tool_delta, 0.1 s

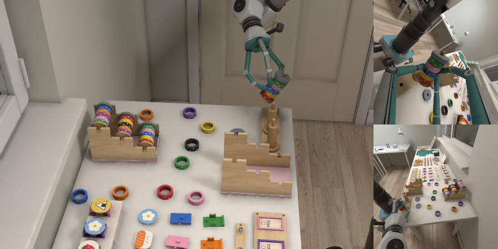R 225 967 1332, 18 38 -91, -85 -41 -34, 30, tips 0 -34 198, 11 10 197, -12 10 197. Base. Camera 1115, -1 64 77, 100 2 0

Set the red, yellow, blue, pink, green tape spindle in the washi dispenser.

R520513518513487460485t500535490i476475486m529474483 B500500500
